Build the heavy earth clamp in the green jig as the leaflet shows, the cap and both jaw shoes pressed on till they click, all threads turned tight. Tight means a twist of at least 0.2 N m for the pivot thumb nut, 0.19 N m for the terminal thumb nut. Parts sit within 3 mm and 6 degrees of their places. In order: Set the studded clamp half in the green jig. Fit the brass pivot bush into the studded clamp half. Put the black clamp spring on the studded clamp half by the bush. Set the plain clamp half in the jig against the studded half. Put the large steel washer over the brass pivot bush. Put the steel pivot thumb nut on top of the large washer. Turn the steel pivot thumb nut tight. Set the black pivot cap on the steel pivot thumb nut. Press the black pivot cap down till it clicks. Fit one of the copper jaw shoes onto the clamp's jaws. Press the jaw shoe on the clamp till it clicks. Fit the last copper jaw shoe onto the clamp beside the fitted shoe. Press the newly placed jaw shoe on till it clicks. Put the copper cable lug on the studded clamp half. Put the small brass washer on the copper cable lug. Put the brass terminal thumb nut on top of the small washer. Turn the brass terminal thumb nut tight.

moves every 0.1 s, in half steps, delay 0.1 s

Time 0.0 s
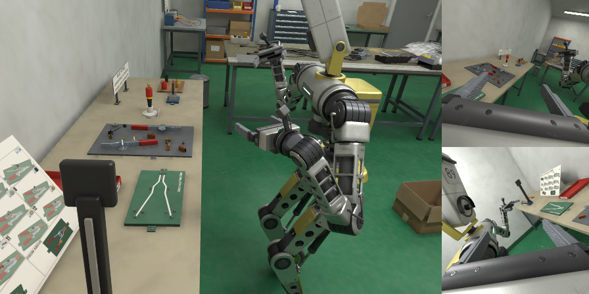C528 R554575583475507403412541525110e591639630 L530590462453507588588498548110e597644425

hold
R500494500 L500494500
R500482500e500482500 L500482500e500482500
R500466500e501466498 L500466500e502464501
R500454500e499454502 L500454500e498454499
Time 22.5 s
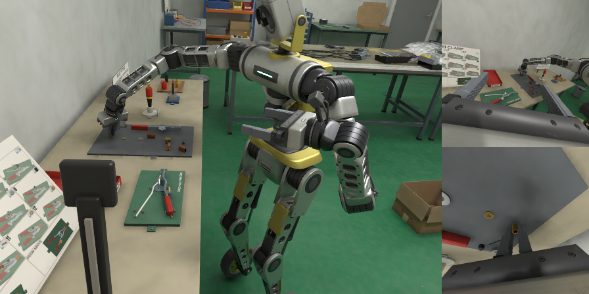C528 R391652553471593525434500424012e454576588 L525572426415507553553498585110e602627427

R512430484501496498500
R525444466501492498500
R540466447500488497500
R554484425498482499500
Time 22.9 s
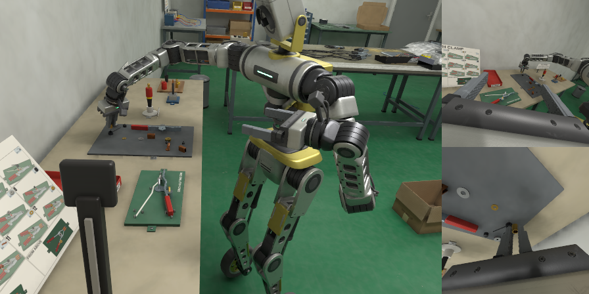C528 R397640546471593523439500421012e454572590 L525572426415507553553498585110e602627427

R566496409498478499500
R574502403500476497500e487498468
R574504403500476497500e484500455
R572502404500476497500e485502454
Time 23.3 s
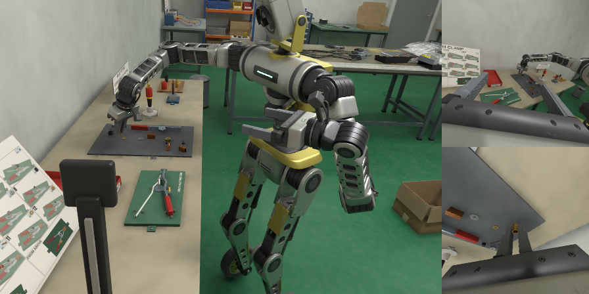C528 R412639525468593517454500411012e452572583 L525572426415507553553498585110e602627427

R574502403498476499500e485506444
R572500401498476499500e485502436
R572500404500476500500e487504430
R572502404500476500500
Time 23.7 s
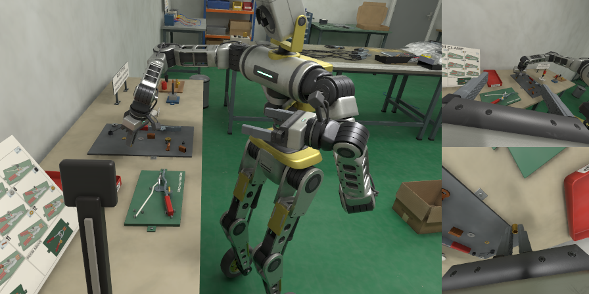C528 R428640504466593511471500404012e448573569 L525572426415507553553498585110e601627427

R572502401500476500500
R572500401499476502500
R571500406499476502500
R565502414500478503500
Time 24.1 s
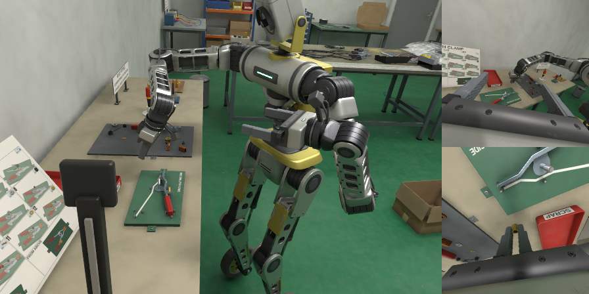C528 R444640483463593504489500401012e449575550 L525572426415507553553498585110e601627427

R559502422500480503500
R549504435500484500500
R537504451500488500500
R524508468499492502500
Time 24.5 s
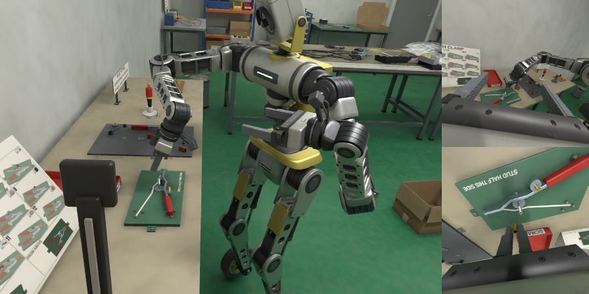C528 R455640468462593500501501400012e452576535 L525572426415507553553498585110e601627427

R513510482499494502500
R505506494
R501502498
hold
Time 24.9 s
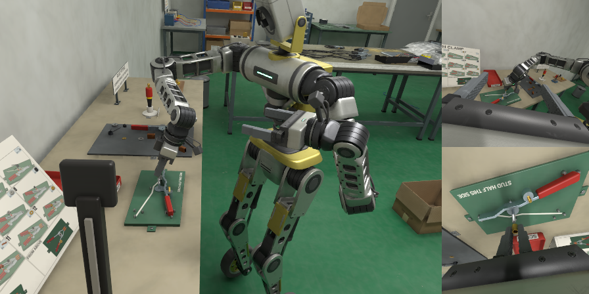C528 R457642466462592499504500400012e453577533 L525572426415507553553498585110e601627427

hold
hold
R500500500
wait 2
R502502501
R503506500
R503510500
R502512501
R502512501
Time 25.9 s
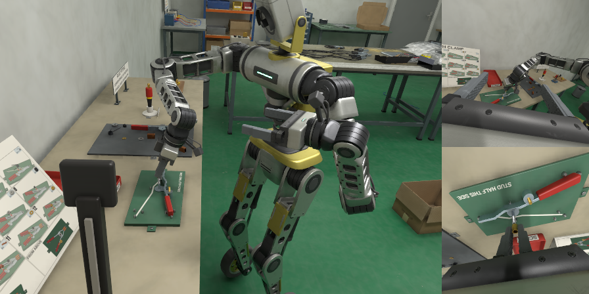C528 R458643466462592499504500400012e454577533 L525572426415507553553498585110e601627427

R500510500
R500510500
R500512500
R500512500
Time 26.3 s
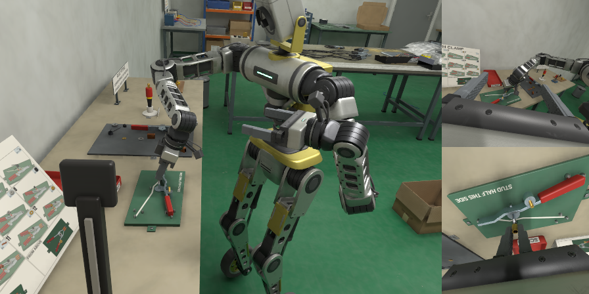C528 R458646466462592499504500400012e454579533 L525572426415507553553498585110e601627427

R500512500
R499512502
R499510502
R500510500
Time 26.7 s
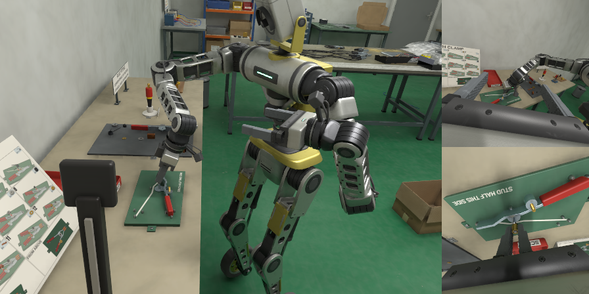C528 R458648466462592499504500400012e454580533 L525572426415507553553498585110e601627427

R500510500
R500512500
R500512500
R500512500
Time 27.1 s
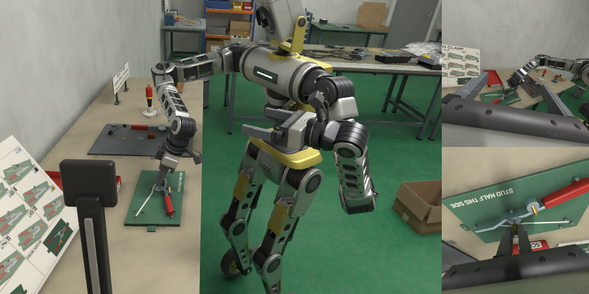C528 R458651466462592499504500400012e454582532 L525572426415507553553498585110e601627427

R500510500
R500510500
R500512500
R500512500
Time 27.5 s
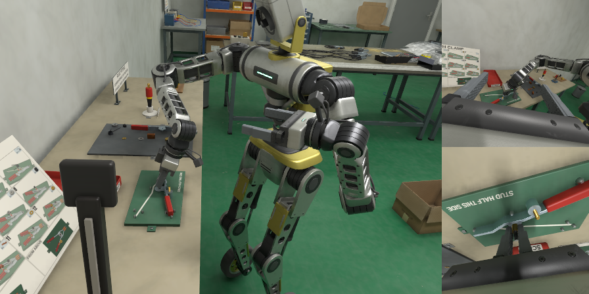C528 R458653466462592499504500400012e455583532 L525572426415507553553498585110e601627427

R500508500
hold
hold
R500502500501500498510
R500502500501500498508
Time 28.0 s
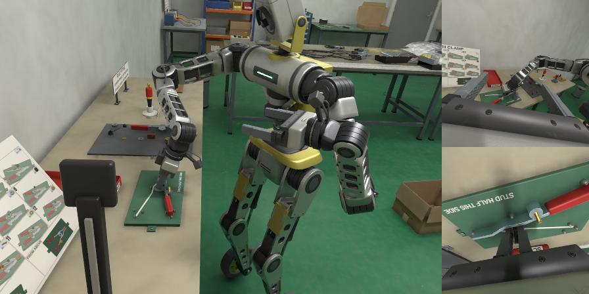C528 R458655466462592499504500400012e455583532 L525572426415507553553498585110e601627427

R501502498500500500500
hold
R504490501
R512472501
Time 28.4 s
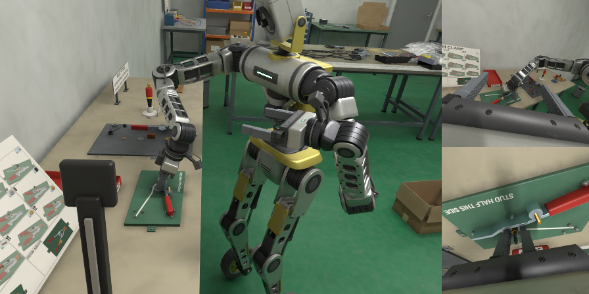C528 R458655466462592499504500400020e455583532 L525572426415507553553498585110e601627427

R520446500
R529422502500502500500
R524422511497510500500
R509440524490522500500
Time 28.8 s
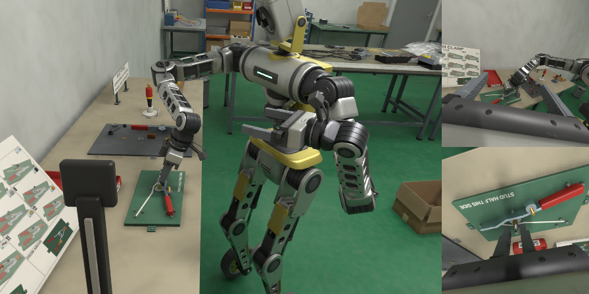C528 R463641467462592499502500400020e454576532 L525572426415507553553498585110e601627427

R486464542486538499500
R464486558478554499500
R450502573473566500500
R444508578470574500500
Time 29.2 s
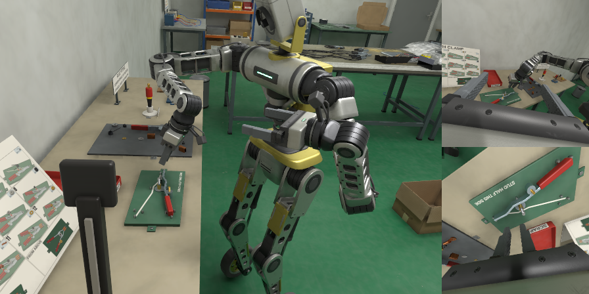C528 R458635477462592499470486406020e450576546 L525572426415507553553498585110e601627427

R440510580470576500500
R438510579470576500500
R440512580470576500500
R440510580470576500500
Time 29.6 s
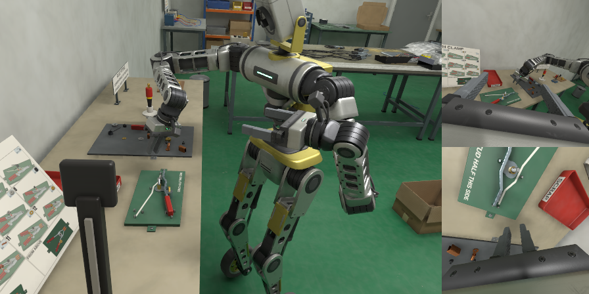C528 R445637494462592499424468443020e449579568 L525572426415507553553498585110e601627427

R440510580472574501500
R440510580470574503500
R440510580469576501500
R440510580469576501500
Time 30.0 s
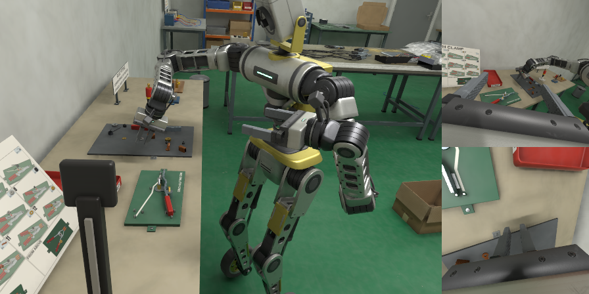C528 R431639512461592500408461501020e454581586 L525572426415507553553498585110e601627427

R440510580469574501500
R440510580469574501500
R440510580469576501500
R440510580469576501500
